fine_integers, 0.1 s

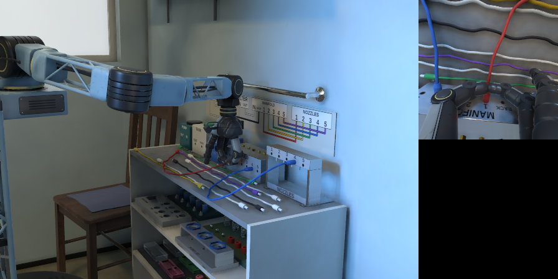R 683 -299 40, 1 -1 -100, -2 100 -1, 0, tips 0 -11 158, 30 94 177, 0 7 160, -30 94 176. Camera -271 -1701 491, 52 83 -21, 85 -53 0
68298,-29861,3999,-294,31364,-82,0,0,-1060,15809,3034,9402,17667,0,688,16016,-3034,9449,17643

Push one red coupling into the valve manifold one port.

68350,-29792,3984,-329,31336,-74,45,0,640,14609,3034,9442,17649,0,-2012,14016,-3034,9389,17608
